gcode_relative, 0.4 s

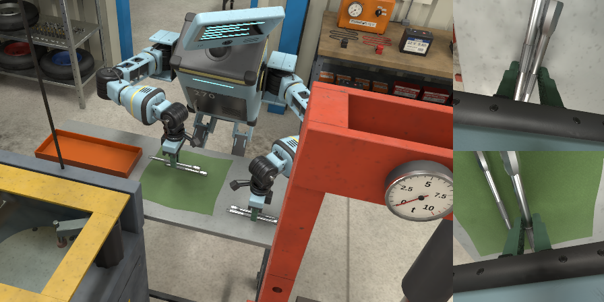R 511 -35 83, 0 0 -100, 100 0 0, 14. L 592 289 16, 0 0 -100, -100 -2 0, 30. Base. Camera 1513 352 1072, -74 -15 -65, -26 96 8

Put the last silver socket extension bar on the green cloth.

T1 G91 G1 X-15.1 Y20.0 Z-44.2 A-0.1 B0.0 C-0.5 S0.8
T2 G91 G1 X0.0 Y0.0 Z0.0 A0.0 B0.0 C0.0 S0.0
